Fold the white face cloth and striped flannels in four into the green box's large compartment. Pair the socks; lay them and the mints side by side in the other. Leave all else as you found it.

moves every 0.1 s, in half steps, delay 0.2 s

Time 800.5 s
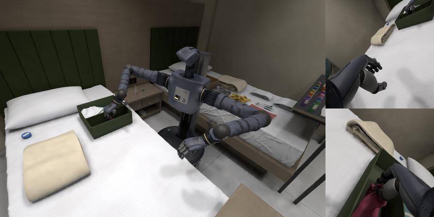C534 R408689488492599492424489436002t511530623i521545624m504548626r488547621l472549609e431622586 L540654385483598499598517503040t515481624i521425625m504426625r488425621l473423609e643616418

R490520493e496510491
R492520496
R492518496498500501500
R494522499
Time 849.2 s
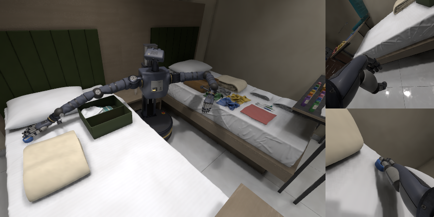C534 R286714458474594478428466440024t556604575i527643597m504642612r483644598l460623585e372659537 L602679528492598485546517587040t515481624i521425625m504426625r488425621l473423609e625640634

R505500494
R507500493500498500500
R507500493
R505500494500498500500
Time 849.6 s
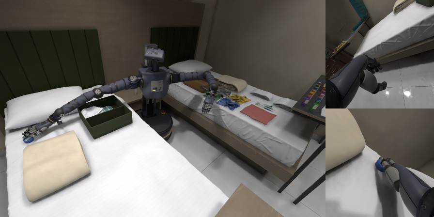C534 R287714457474594478428466440024t556604575i527643597m504642612r483644598l460623585e372659537 L602679528492598485546517587040t515481624i521425625m504426625r488425621l473423609e625640634

R505500494
R505500494
R505498494500498500500
R505498494
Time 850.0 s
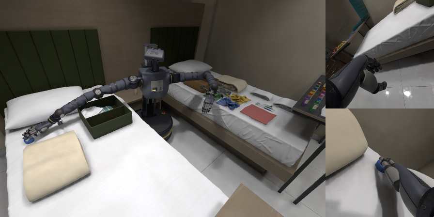C534 R288714456474594478429466439024t556604575i527643597m504642612r483644598l460623585e373659536 L602679528492598485546517587040t515481624i521425625m504426625r488425621l473423609e625640634

R505500494
R505500494
R505500494500498500500
R505500494
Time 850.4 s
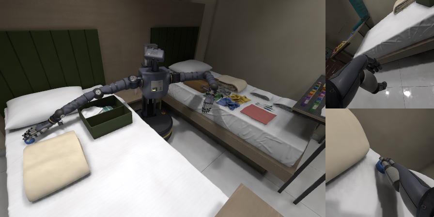C534 R290714454474594477429466438024t556604575i527643597m504642612r483644598l460623585e373659536 L602679528492598484546517587040t515481624i521425625m504426625r488425621l473423609e625640634

R505500494
hold
hold
hold
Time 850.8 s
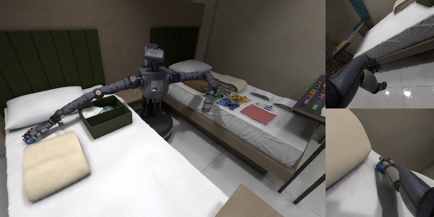C534 R291714453475594477430466438024t556604575i527643597m504642612r483644598l460623585e374659535 L602679528492598485546517587040t515481624i521425625m504426625r488425621l473423609e625640634

R503500498500496500500
R505500497500494500500
R505500497500496500500
R505498497500496500500
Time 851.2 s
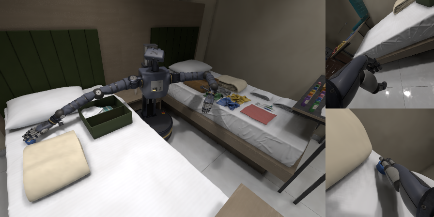C534 R291714452475594477431466436024t556604575i527643597m504642612r483644598l460623585e374659535 L602679528492598485546517587040t515481624i521425625m504426625r488425621l473423609e625640634

R505498497500494500500
R505500497500494500500
R505500497500496500500
R505500497500496500500
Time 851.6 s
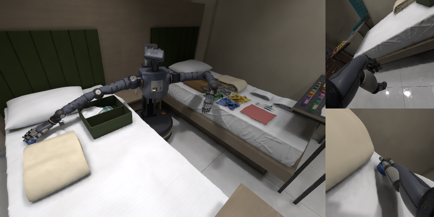C534 R292714451476594476433466434024t556604575i527643597m504642611r483644598l460623585e373659535 L602679528492598484546517587040t515481624i521425625m504426625r488425621l473423609e625640634

R505500497500494500500
R507500495500494500500
R507500495500496500500
R505498497500496500500
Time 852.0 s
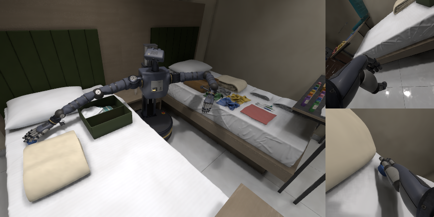C534 R293714450477594475436466431024t556604575i527643597m504642611r483644598l460623585e373659536 L602679528492598484546517587040t515481624i521425625m504426625r488425621l473423609e625640634

hold
hold
hold
R504498502502500499500
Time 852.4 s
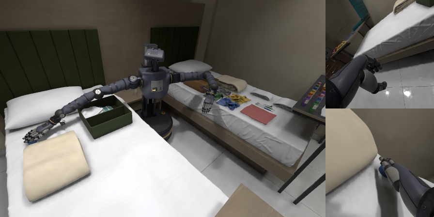C534 R294714450477594475438466430024t556604575i527643597m505642611r483644598l460623585e373659536 L602679528492598485546517587040t515481624i521425625m504426625r488425621l473423609e625640634

R508496504504500495500
R511494505505500494500
R511494505507500495500
R509494506507500495500m499500501
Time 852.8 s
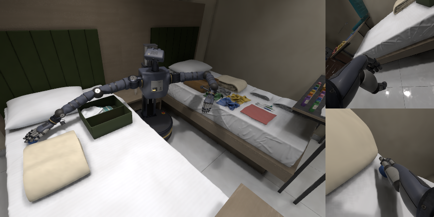C534 R296714450479595476437469429025t556604575i527643597m505643611r483644598l460623585e372658537 L602679528492598484546517587040t515481624i521425625m504426625r488425621l473423609e625640634

R507494507505500494500
R507496507505500494500
R506496505507502495500m500499501
R506494505507502495500m501498501
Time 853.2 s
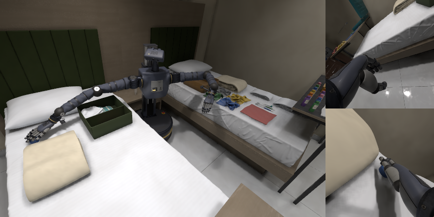C534 R297713452482596480436474428025t556604575i527643597m504643611r483644598l460623585e371655538 L602679528492598485546517587040t515481624i521425625m504426625r488425621l473423609e625640634

R508494504505500494500m501498500
R506496505505500494500
R508496504507502495500m501499500
R509496506507502495500
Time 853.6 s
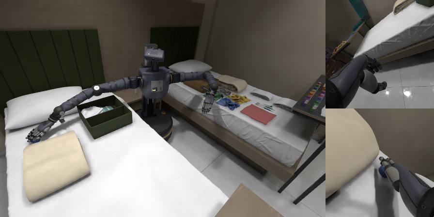C534 R299712453487598485434480427024t556604575i527643597m504642611r483644598l460623585e370654539 L602679528492598484546517587040t515481624i521425625m504426625r488425621l473423609e625640634

R509496509504502495500m500499502
R509496509504502495500m499500502
R509494509505502497500
R510494507505500497500m499500500
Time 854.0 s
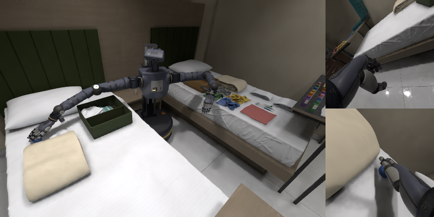C534 R301711455490599489433485428024t556604575i527643597m505642612r483644598l460623585e370652540 L602679528492598485546517587040t515481624i521425625m504426625r488425621l473423609e625640634

R509496506504500495500
R503498505
R501498502502500499500
hold
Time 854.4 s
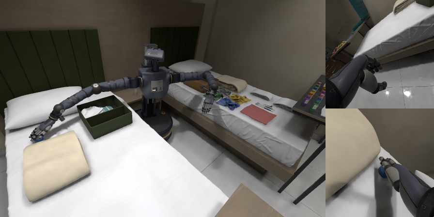C534 R303710456493599492432489428025t556604575i527643597m504643612r483644598l460623585e368651542 L602679528492598484546517587040t515481624i521425625m504426625r488425621l473423609e625640634

hold
R504500502502500499500
R508498504
R511498505503500498500m501500500
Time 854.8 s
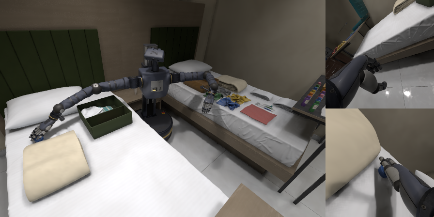C534 R303710456493599493432490428025t556604575i527643597m504643612r483644598l460623585e368651542 L602679528492598485546517587040t515481624i521425625m504426625r488425621l473423609e625640634

R511498505
R513498508502500496500
R514498512
R514498512502502499500
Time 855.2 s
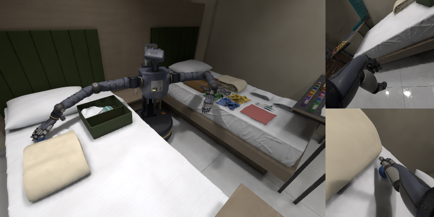C534 R305710457494600495432492427025t556604575i527643597m505643612r483644598l460623585e367651544 L602679527492598485546517587040t515481624i521425625m504426625r488425621l473423609e625640634

R515498511
R515498511502500499500
R514498512
R514500512500500497500
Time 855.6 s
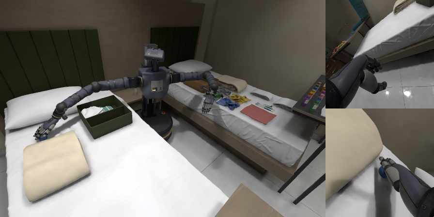C534 R308709460495600496431494428025t556604575i527643597m505643612r483644598l460623585e364652550 L602679528492598485546517587040t515481624i521425625m504426625r488425621l473423609e625640634

R515500511
R514498512503500498500m499499500
R514498512
R514498512502502499500
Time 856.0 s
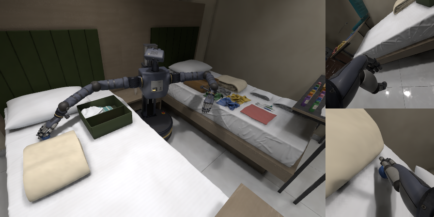C534 R311709462496600496431495428025t556604575i527643597m505643612r483644598l460623585e362653555 L602679528492598485546517587040t515481624i521425625m504426625r488425621l473423609e625640634

R516498513
R515498511502500499500
R512498514
R507498507502500499500
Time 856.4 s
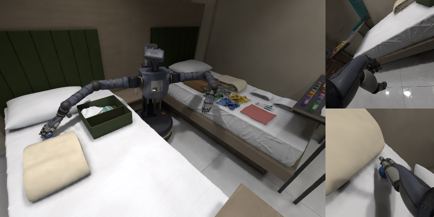C534 R314709465497600497430496429024t556604575i527643597m504642612r483644598l460623585e361653559 L602679528492598485546517587040t515481624i521425625m504426625r488425621l473423609e625640634

hold
hold
hold
hold
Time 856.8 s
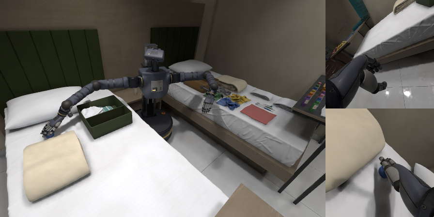C534 R316708467498600498430497429024t556604575i527643597m504642611r483644598l460623585e360654561 L602679528492598484546517587040t515481624i521425625m504426625r488425621l473423609e625640634

hold
R498492497
R494484495498500501500
R493480493
R493478493497500502500
R488472489497502502500
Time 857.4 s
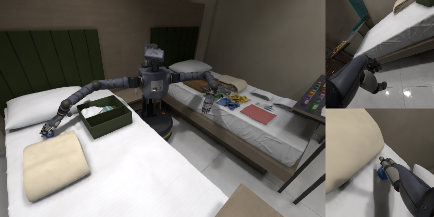C534 R315706466497600498430497429024t556604575i527643597m504642611r483644598l460623585e360653560 L602679528492598485546517587040t515481624i521425625m504426625r488425621l473423609e625640634

R481466487498504501500
R478462483498504501500
R477462482498504501500
R477460482500506503500
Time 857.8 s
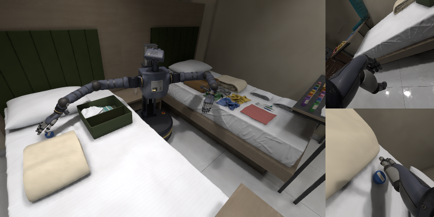C534 R312700463496600496429495430024t556604575i527643597m504642611r483644598l460623585e361653558 L602679528492598484546517587040t515481624i521425625m504426625r488425621l473423609e625640634

R481464484500506503500
R489478491
hold
hold
